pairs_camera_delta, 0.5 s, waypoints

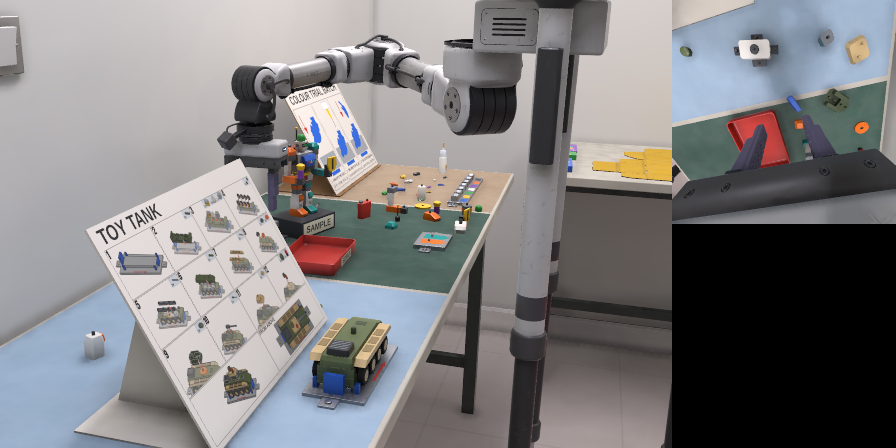R -149 -40 1482, 0 96 28, -95 -9 30, 50. Base. Camera 520, 1 -96 -28

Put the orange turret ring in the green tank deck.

position x=-127 y=+2 z=+167 rotation rx=+0.1 ry=-0.1 rz=+0.4 grip=+1
